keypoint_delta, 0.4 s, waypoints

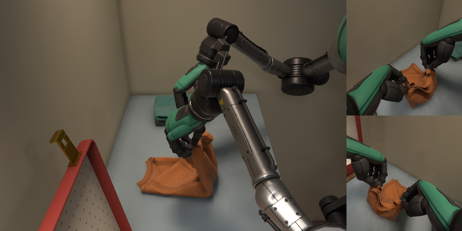R 31 480 761, 15 95 -29, -99 14 -6, 0, tips 14 48 121, 20 59 127, 4 48 123, -13 48 122, -27 51 109. L 21 481 657, 23 94 24, 94 -15 -31, 0, tips 16 -46 121, 22 -58 126, 3 -53 124, -12 -51 122, -27 -53 110. Base. Camera 630, -3 53 85, 100 5 0

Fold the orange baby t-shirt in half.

R470515505508497495508499497t505521488i500478491m500497499r500500500l500500500 L469514502514496499506500500t503477488i498519492m501506497r500500500 B500500500
